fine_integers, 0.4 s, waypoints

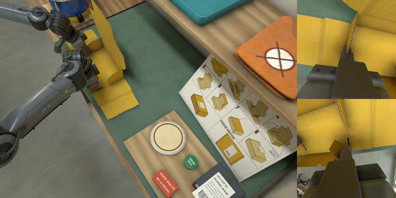R 368 -82 854, 16 13 -98, -9 -98 -15, 0. L 437 129 819, 34 -3 -94, -7 -100 1, 2. Base. Camera 264 -652 1638, 28 41 -87, 83 -56 -1
36829,-8218,85417,-29855,1479,-2337,0,43654,12921,81880,30742,-1046,5412,206,0,0,0

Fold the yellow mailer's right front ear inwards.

35060,-4128,84494,-29840,1390,-636,1,43557,12973,80980,30802,-1044,5385,0,8,4,1
